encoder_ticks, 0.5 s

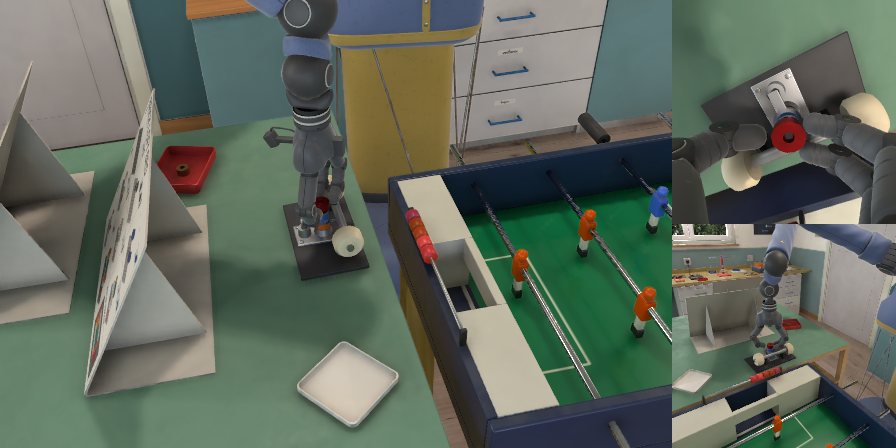R joints 118 30 -130 107 -59 15 -1, 753 -175 827, 1 0 -100, -96 27 -1, 32, tips 0 -28 158, 15 27 160, -15 26 161. Torso joints 566. Base. Camera 1699 -80 1576, -77 -6 -64, -2 100 -6
3390,2385,567,3268,1380,2221,2039,32,0,-28,158,15,27,160,-15,26,161,566,0,0,2048

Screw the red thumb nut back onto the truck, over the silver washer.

3433,2348,492,3274,1456,2246,1413,32,0,-28,158,15,27,160,-15,26,160,567,0,0,2048
